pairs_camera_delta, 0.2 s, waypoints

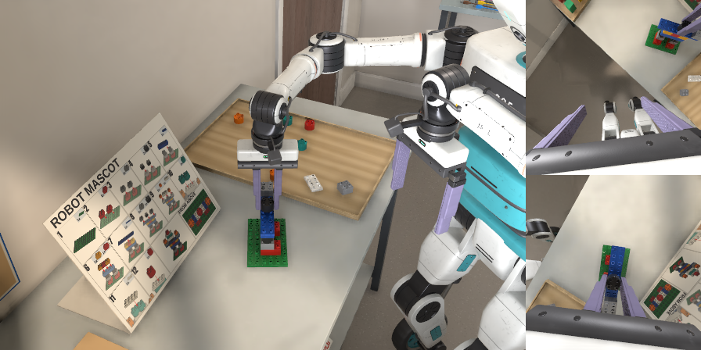R 10 64 1308, 0 78 63, -100 1 -1, 30. L 299 56 1085, 0 78 63, -42 -57 71, 128. Base. Camera 1001, 0 -78 -63

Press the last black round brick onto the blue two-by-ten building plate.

R: position x=-1 y=+0 z=+0 grip=-30 | base forward=+0 left=+0 turn_left=+0.0
